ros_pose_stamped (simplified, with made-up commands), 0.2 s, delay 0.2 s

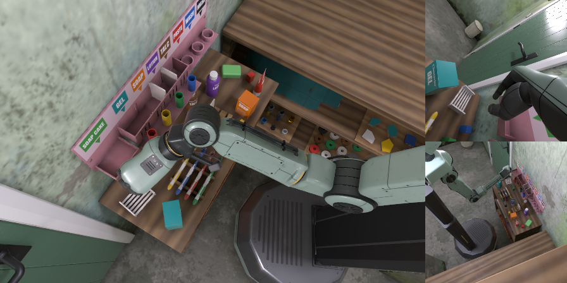R 663 -17 919, 39 -17 -90, 58 81 10, 5, tips 20 39 149, 21 74 150, 8 52 89, -13 48 80. Camera 504 155 1654, -3 -37 -93, -99 -11 7
pose: {position: {x: 0.6627, y: -0.0172, z: 0.9189}, orientation: {x: 0.307, y: 0.926, z: -0.020, w: 0.220}}
gripper: {position: 0.0050}
thumb: {thumb_x: 0.0197, thumb_y: 0.0389, thumb_z: 0.1489}
index: {index_x: 0.0210, index_y: 0.0737, index_z: 0.1500}
middle: {middle_x: 0.0082, middle_y: 0.0522, middle_z: 0.0891}
ring: {ring_x: -0.0133, ring_y: 0.0482, ring_z: 0.0796}

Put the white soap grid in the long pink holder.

pose: {position: {x: 0.6876, y: 0.0342, z: 0.8424}, orientation: {x: 0.318, y: 0.922, z: -0.021, w: 0.222}}
gripper: {position: 0.0049}
thumb: {thumb_x: 0.0195, thumb_y: 0.0393, thumb_z: 0.1489}
index: {index_x: 0.0208, index_y: 0.0737, index_z: 0.1500}
middle: {middle_x: 0.0082, middle_y: 0.0525, middle_z: 0.0889}
ring: {ring_x: -0.0134, ring_y: 0.0480, ring_z: 0.0789}
